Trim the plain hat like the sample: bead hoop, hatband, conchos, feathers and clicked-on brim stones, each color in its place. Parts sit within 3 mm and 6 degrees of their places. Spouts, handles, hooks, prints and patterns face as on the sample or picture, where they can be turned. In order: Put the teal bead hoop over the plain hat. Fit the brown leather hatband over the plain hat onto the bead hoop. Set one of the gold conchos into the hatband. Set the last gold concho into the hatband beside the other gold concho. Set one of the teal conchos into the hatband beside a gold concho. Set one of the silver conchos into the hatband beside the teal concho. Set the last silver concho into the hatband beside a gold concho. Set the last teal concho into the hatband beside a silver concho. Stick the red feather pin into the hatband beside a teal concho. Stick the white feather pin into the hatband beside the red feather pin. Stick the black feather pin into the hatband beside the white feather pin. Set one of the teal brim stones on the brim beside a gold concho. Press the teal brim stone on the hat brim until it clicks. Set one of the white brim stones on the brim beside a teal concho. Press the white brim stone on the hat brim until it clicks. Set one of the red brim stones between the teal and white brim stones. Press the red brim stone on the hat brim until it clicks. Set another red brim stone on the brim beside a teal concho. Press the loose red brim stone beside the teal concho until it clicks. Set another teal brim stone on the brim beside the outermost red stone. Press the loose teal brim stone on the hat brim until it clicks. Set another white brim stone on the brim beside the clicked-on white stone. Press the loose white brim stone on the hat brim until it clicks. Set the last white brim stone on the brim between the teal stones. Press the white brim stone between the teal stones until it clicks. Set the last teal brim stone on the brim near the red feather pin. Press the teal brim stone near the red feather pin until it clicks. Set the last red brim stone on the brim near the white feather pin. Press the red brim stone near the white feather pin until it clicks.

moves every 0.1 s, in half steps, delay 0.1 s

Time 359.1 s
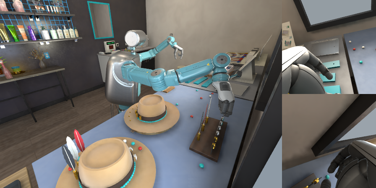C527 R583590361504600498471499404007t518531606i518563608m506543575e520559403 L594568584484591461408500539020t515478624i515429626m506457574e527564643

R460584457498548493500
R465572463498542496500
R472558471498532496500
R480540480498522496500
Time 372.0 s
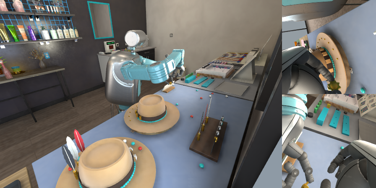C527 R562588485467593518582519555007t518531607i518563608m506543574e519550403 L553600490535564431593487535010t515472624i516437626m506455563e550592593

R486506489500494510500 L480510487501504496500
R494502495 Lt503484496
L498500499
hold
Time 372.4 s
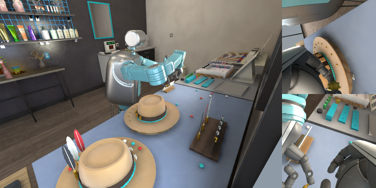C527 R557589483459590516577525559007t518531607i518563608m506543574e517552401 L547602487535563431593482531010t516472624i516437626m506455563e550593590

hold
B497497499
B489488498
B478477497
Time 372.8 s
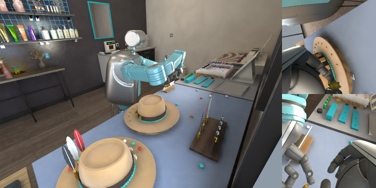C527 R557589482459590516577525559007t518531607i518563608m506543574e516552401 L547602487535563431593483531010t517471624i516437626m506455563e549593589

B470468496
R497500498 B466463496
B468465496
B474473496
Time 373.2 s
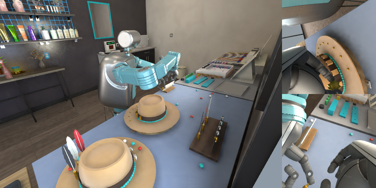C527 R544589469459590517578525558007t518531607i518563608m506543574e503551388 L534602473534563430594482530010t517471624i516437626m506455563e537593576

B485484498
hold
hold
hold
